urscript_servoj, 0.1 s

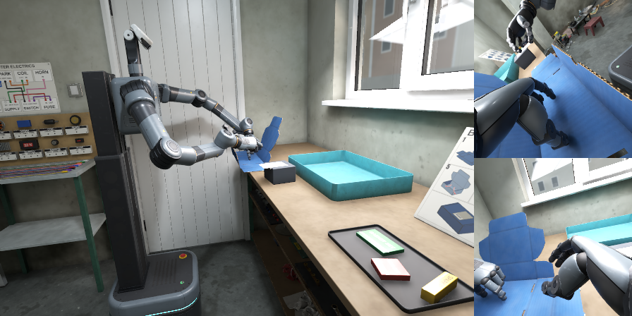R joints 18 41 -51 107 -15 -31 118, 581 -19 919, 31 74 -59, 95 -27 16, 41, tips 17 18 123, 26 75 125, 6 75 124, -13 40 67. L joints 75 46 -124 49 -1 56 58, 620 216 818, 5 -2 -100, 5 100 -1, 50, tips 17 -1 123, 28 -91 125, 6 -44 75, -13 -40 67. Torso joints 678. Base. Camera 275 -1329 1192, 16 96 -23, 98 -18 -6
servoj([0.3108, 0.7069, -0.8875, 1.8606, -0.2578, -0.5348, 2.0660]) # right
rq_move(145) # right
set_thumb([0.017, 0.018, 0.123]) # right
set_index([0.026, 0.075, 0.125]) # right
set_middle([0.006, 0.075, 0.124]) # right
set_ring([-0.013, 0.040, 0.067]) # right
servoj([1.3133, 0.8077, -2.1684, 0.8625, -0.0112, 0.9776, 1.0089]) # left
rq_move(122) # left
set_thumb([0.017, -0.001, 0.123]) # left
set_index([0.028, -0.091, 0.125]) # left
set_middle([0.006, -0.044, 0.075]) # left
set_ring([-0.013, -0.040, 0.067]) # left
set_torso([0.678])
set_base([0.000, 0.000, 0.0000])

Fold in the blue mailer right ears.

servoj([0.3864, 0.5712, -0.8069, 1.6147, -0.2300, -0.4333, 2.1165]) # right
set_thumb([0.017, 0.017, 0.123]) # right
set_ring([-0.013, 0.040, 0.068]) # right
servoj([1.2748, 0.7762, -2.1660, 0.8014, 0.0091, 1.0055, 0.9840]) # left
rq_move(127) # left
set_thumb([0.017, -0.003, 0.124]) # left
set_torso([0.677])
set_base([0.000, 0.000, -0.0002])
